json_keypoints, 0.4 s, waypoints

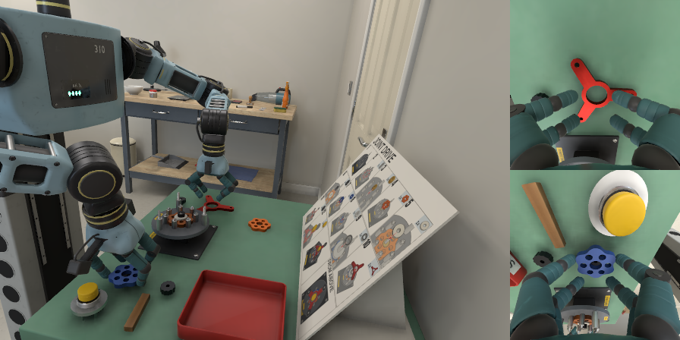R 347 -202 33, -2 30 -95, -100 -6 0, 52, tips 19 -33 131, 19 35 131, -19 24 130, -19 -24 130. L 375 134 29, 0 0 -100, 100 5 0, 39, tips 18 27 112, 19 -27 112, -19 -27 112, -19 28 112. Base. Camera 647 -584 403, -20 92 -34, 97 24 9
{"right": {"points": [349.2, -237.8, 147.9, 383.1, -199.7, 33.4, 310.9, -203.9, 33.5], "thumb": [18.8, -33.3, 131.3], "index": [18.6, 35.3, 131.3], "middle": [-18.6, 23.9, 130.3], "ring": [-18.6, -24.1, 130.4]}, "left": {"points": [375.3, 133.1, 149.1, 404.0, 135.1, 29.0, 345.6, 131.9, 29.2], "thumb": [18.5, 27.3, 111.9], "index": [18.6, -27.5, 111.8], "middle": [-18.6, -27.3, 111.9], "ring": [-18.6, 27.6, 111.8]}, "base": [0.0, 0.0, 0.000]}

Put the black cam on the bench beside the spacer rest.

{"right": {"points": [349.1, -237.6, 152.6, 387.2, -199.2, 38.1, 306.6, -204.0, 38.2], "thumb": [18.8, -37.0, 131.3], "index": [18.6, 38.7, 131.3], "middle": [-18.6, 36.5, 131.3], "ring": [-18.6, -36.6, 131.4]}, "left": {"points": [375.5, 133.3, 149.0, 404.1, 135.1, 28.9, 345.9, 132.0, 29.1], "thumb": [18.5, 26.9, 111.3], "index": [18.6, -27.6, 112.0], "middle": [-18.6, -27.8, 111.8], "ring": [-18.6, 28.0, 111.5]}}
